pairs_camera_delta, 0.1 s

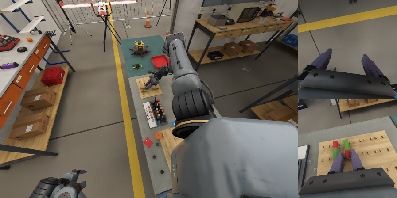R -19 -115 918, -68 56 48, -27 -79 55, 27. L -375 455 531, 0 57 82, -8 82 -57, 94. Base. Head -85 55. Camera 716, 0 -57 -82

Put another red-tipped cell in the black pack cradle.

R: position x=-1 y=+0 z=+0 rotation rx=+0.1 ry=+0.0 rz=+0.1 grip=-27 | L: position x=+0 y=+0 z=+0 | base forward=+0 left=+0 turn_left=+0.0 | head pan=+0.1 tilt=+0.0
